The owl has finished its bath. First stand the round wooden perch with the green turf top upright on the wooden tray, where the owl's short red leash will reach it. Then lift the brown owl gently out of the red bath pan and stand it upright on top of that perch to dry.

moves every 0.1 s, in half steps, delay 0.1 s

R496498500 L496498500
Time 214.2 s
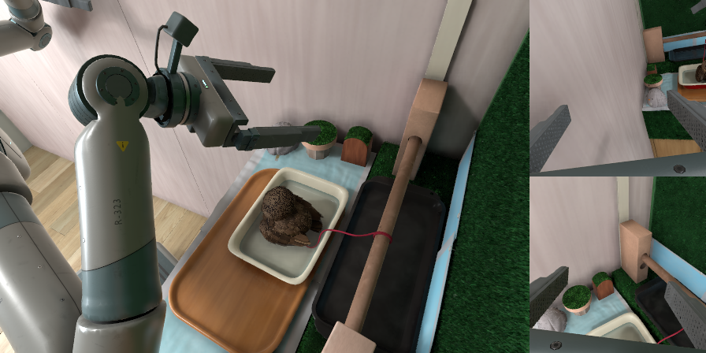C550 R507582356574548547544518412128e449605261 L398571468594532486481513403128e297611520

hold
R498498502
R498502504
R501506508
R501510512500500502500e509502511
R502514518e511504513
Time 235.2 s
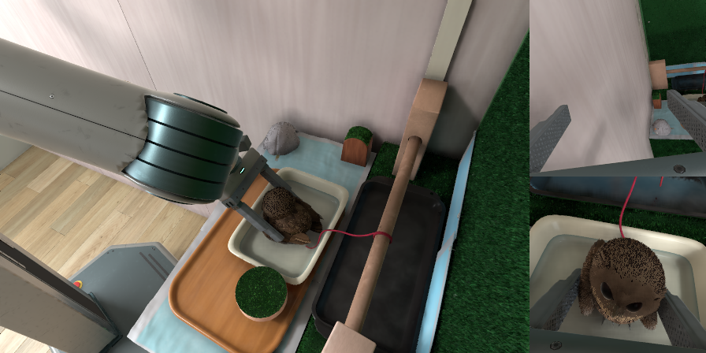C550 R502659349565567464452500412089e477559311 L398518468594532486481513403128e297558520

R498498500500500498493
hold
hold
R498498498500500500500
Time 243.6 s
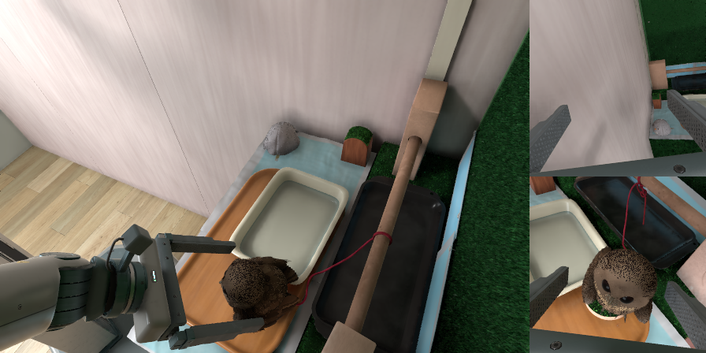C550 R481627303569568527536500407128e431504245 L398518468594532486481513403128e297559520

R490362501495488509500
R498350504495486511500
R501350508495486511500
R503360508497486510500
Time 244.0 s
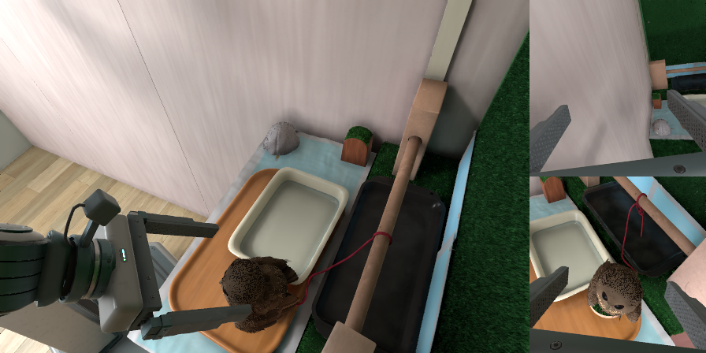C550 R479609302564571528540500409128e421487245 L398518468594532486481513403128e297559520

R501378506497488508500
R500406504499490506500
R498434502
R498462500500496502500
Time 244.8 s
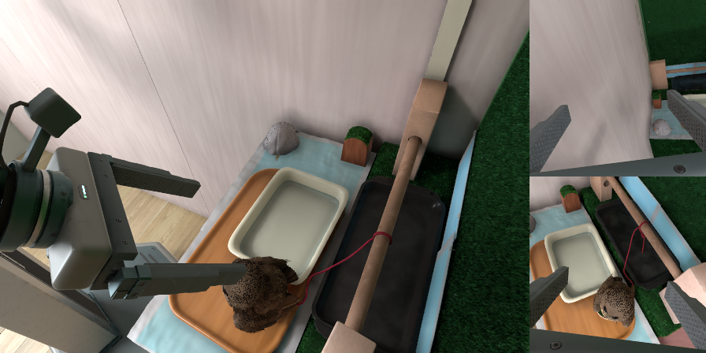C550 R480586304557576532548501412128e407463253 L398518468594532486481513403128e297559520

hold
hold
hold
hold
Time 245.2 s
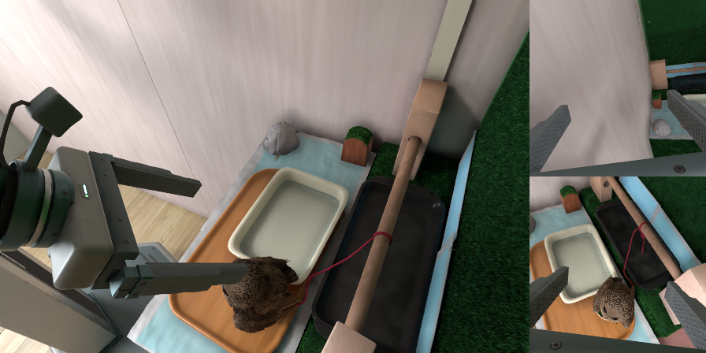C550 R480586304557576532548501412128e407463253 L398518468594532486481513403128e297559520

hold
hold
hold
hold
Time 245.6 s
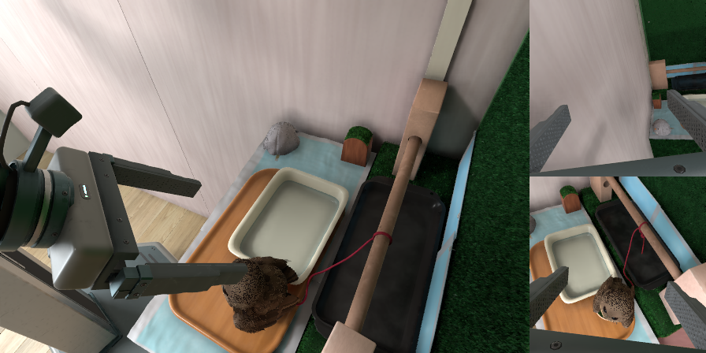C550 R480586304557576532548501412128e407463253 L398518468594532486481513403128e297559520

hold
hold
hold
hold
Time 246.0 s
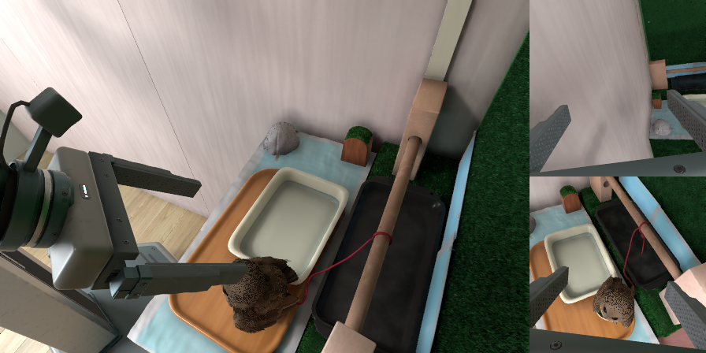C550 R480586304557576532548501412128e407463253 L398518468594532486481513403128e297559520

hold
hold
hold
hold
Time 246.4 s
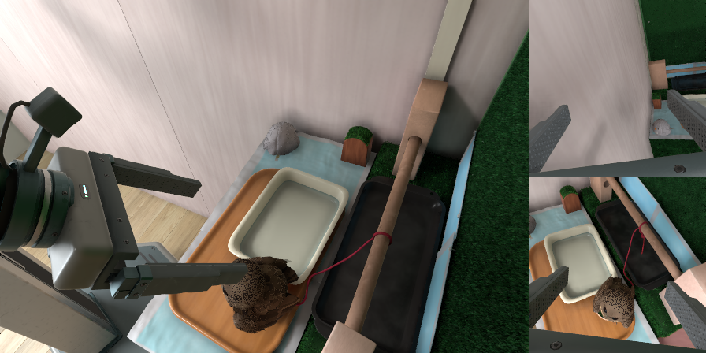C550 R480586304557576532548501412128e407463253 L398518468594532486481513403128e297559520

done
